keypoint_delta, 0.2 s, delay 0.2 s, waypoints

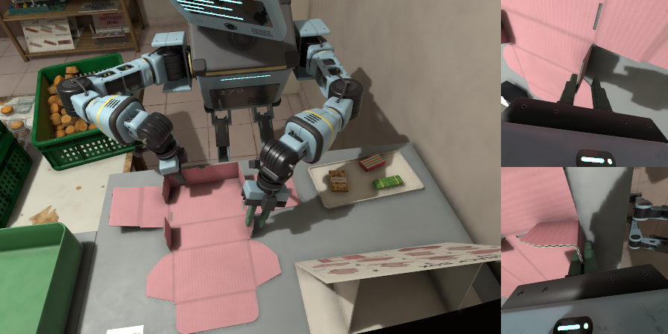R -230 770 612, 14 99 2, -16 1 99, 3. L -6 761 451, -29 91 -30, 93 35 15, 27. Base. Camera 808, -2 76 65, 100 2 0

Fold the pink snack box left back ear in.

R500501499501500497499499506 L500500501495498498506502500 B500500500
